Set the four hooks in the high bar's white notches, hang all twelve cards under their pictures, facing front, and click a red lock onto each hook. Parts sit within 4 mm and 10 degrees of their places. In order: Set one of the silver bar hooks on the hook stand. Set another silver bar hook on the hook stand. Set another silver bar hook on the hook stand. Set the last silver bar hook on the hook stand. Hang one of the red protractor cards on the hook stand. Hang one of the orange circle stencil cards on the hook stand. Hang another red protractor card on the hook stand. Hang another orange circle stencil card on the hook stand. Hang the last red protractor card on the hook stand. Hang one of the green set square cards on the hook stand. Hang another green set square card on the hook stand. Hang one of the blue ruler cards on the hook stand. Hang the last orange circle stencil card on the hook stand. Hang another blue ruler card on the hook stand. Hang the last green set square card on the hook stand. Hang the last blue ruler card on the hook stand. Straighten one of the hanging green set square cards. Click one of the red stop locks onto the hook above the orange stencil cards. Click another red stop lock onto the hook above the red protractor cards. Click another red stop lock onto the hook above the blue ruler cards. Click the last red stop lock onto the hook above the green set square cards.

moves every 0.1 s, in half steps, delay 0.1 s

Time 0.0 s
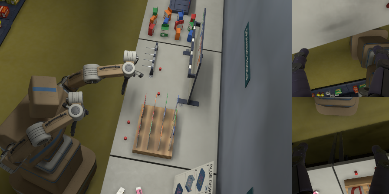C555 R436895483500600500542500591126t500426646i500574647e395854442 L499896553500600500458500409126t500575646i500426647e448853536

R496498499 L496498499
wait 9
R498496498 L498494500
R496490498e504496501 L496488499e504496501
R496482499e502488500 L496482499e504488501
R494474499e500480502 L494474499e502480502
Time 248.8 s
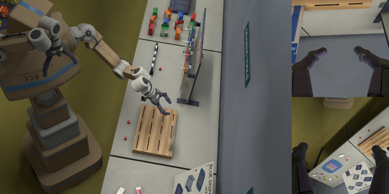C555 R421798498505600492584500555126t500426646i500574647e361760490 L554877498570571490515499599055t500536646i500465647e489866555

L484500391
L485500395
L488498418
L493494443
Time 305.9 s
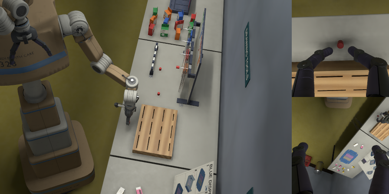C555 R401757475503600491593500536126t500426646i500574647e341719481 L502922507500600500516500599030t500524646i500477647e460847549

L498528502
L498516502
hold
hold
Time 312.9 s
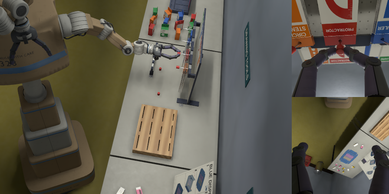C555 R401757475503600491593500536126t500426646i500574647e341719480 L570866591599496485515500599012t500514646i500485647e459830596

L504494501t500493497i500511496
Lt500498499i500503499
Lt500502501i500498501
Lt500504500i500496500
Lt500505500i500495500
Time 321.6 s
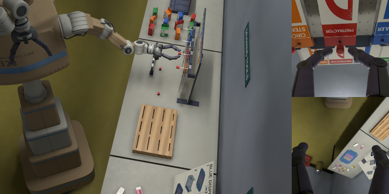C555 R401757475503600491593500536126t500426646i500574647e341719480 L570866591599497485515500599030t500524646i500477646e459830596

L438496510
L418496513
L405496516
L413496515
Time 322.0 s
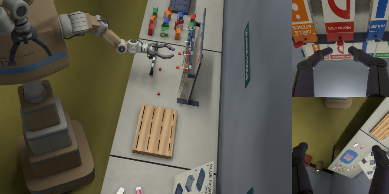C555 R401757475503600491593500536126t500426646i500574647e341719480 L559866593599498485515500599030t500523646i500477647e450828602

L436496510
L463496505
L482498502
hold
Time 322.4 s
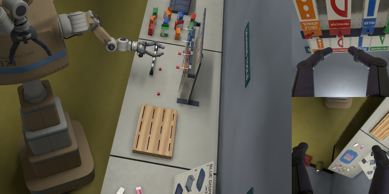C555 R401757476503600491593500536126t500426646i500574647e342719480 L545866595599498485515500599030t500523646i500477647e440825606

hold
hold
hold
hold
hold
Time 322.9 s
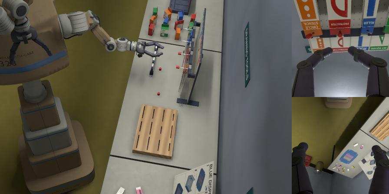C555 R401757476503600491593500536126t500426646i500574647e341719480 L545866595599497485515500599030t500523646i500477647e439825606

hold
L498496498 B499502501
B498508506
B496518512
B494527519
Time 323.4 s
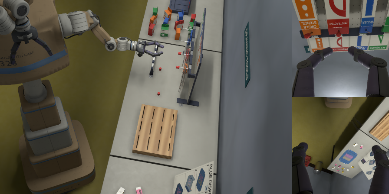C555 R402757477504600491593500537126t500426646i500574647e343719481 L545866598599497486514500599030t500523646i500477647e440825607

B492535524
B491541528
B490545531
B489546533
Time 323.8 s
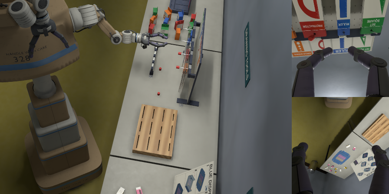C555 R420757488504600492590500543126t500426646i500574647e358719488 L553866619600497493507500600030t500523646i500477647e446825619

B489546533
B489543530
B491537526
B493531521
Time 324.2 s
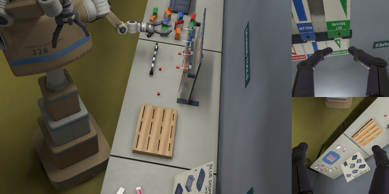C555 R439757504505600492586500551126t500426646i500574647e377719498 L560867647600498502498500600030t500523646i500477647e453825637

L494494497 B495523516
B497513509
hold
hold
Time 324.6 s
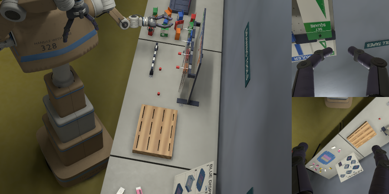C555 R446757512505600492584500555126t500426646i500574647e386719504 L562866659600497506494500600030t500523646i500477647e456825647

hold
hold
hold
hold
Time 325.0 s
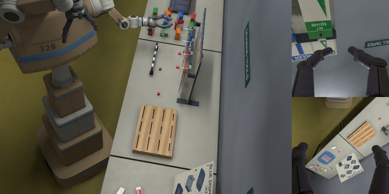C555 R445757511505600492584500555126t500426646i500574647e387719504 L562866658600497506494500600030t500523646i500477647e456825647

hold
hold
hold
hold
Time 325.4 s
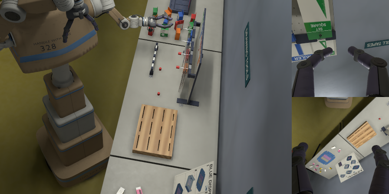C555 R446757511505600492584500555126t500426646i500574647e387719504 L562866658600497506494500600030t500523646i500477647e456825647

L496504483501500508500
L494514465500502516500
L489524442500504528500
L485530426501504536500
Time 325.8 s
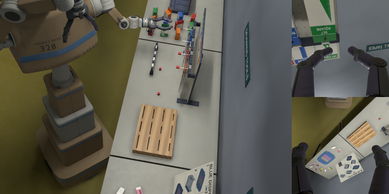C555 R446757512505600492584500555126t500426646i500574647e387719504 L561869654600505505495499600030t500523646i500477647e455823649

L483534415503504541500
L483536411503504541500
L485536411503506541500
L487536416503506541500
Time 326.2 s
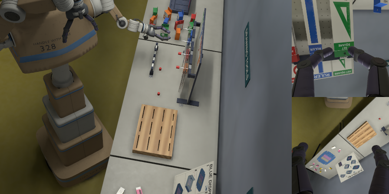C555 R446757511505600492584500555126t500426646i500574647e387719504 L558877636595532503498497600030t500523646i500477647e456817653

L487536414503506543500
L487536414501504542500
L487536416501504540500
L487536416503506541500
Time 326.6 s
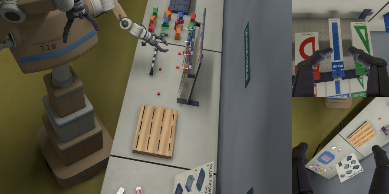C555 R446757511505600492584500555126t500426646i500574647e387719504 L556886619581558501502496600030t500523646i500477647e463816654

L487536412503506543500
L489536416501504542500
L489538414503504543500
L487538418503504543500
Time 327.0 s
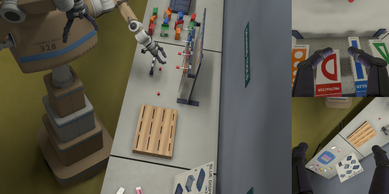C555 R446757511505600492584500555126t500426646i500574647e387719504 L553895601561579499507496600030t500523646i500477647e477819651

L486538420503504543500
L486538420501504542500
L487540416500504544500
L487540414500502544500
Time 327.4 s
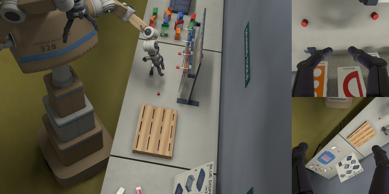C555 R446757511505600492584500555126t500426646i500574647e387719504 L551903584537593499512496599030t500523646i500477647e490831634

L487540412502502545500
L487536416503504543500
L487528432502504534500
L488518450501504524500
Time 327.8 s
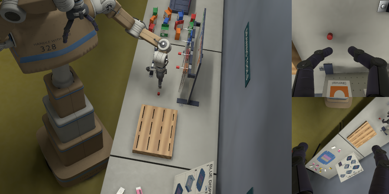C555 R446757511505600492584500555126t500426646i500574647e387719504 L549912567509600500515499599030t500523646i500477647e504836608

L491508473500502514500
L495500491
hold
hold
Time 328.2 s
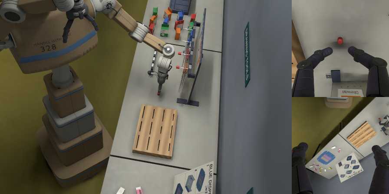C555 R446757511505600492584500555126t500426646i500574647e386719504 L548914562500600500516500599030t500523646i500477647e509835598

hold
hold
L496506499
L496516499
L496530499
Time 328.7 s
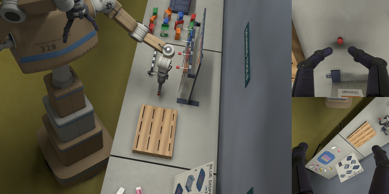C555 R446757511505600492584500555126t500426646i500574647e386719504 L548915562500600500516500599030t500523646i500477647e509835598

L496540499
L496544501
L498538502
L498528502
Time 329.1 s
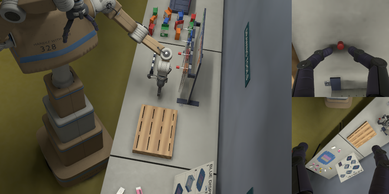C555 R446757511505600492584500555126t500426646i500574647e386719504 L547923561499600500516500599030t500523646i500477647e508835597

L498516502
hold
hold
hold
